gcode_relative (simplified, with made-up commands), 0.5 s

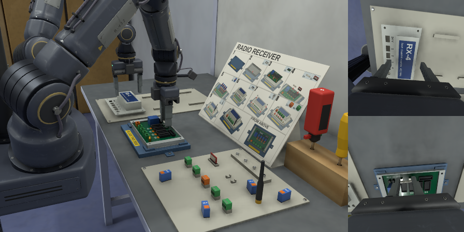R 421 40 44, 0 0 -100, 0 -100 0, 31. L 372 328 65, 0 0 -100, 100 1 0, 80. Base. Camera 82 -869 443, 35 86 -37, 93 -37 0

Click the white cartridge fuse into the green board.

T1 G91 G1 X-0.1 Y-0.6 Z-14.4 A0.0 B0.0 C0.0 S0.0
T2 G91 G1 X-0.4 Y-0.4 Z0.4
